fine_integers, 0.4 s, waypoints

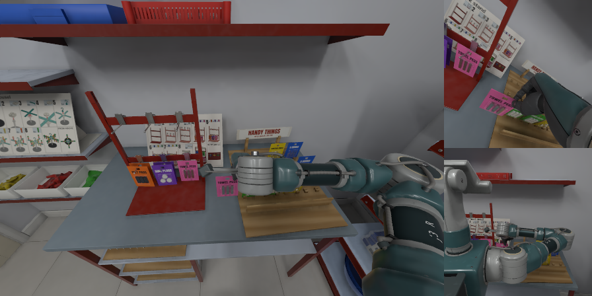R 469 -115 230, 20 2 -98, 96 -18 20, 0, tips 15 41 125, 16 54 126, 7 45 64, -10 42 57, -22 41 52. Base. Camera 138 -18 627, 77 -12 -62, -16 -99 0
46865,-11473,22976,23166,19267,2571,0,1544,4122,12460,1621,5383,12600,666,4483,6442,-1016,4236,5724,-2150,4131,5217,0,0,0

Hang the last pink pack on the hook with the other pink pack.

49619,-1913,20822,23328,19179,2613,0,1656,4861,12208,1751,4635,12315,666,4459,6502,-1043,4175,5774,-2087,4051,5303,-1,3,1
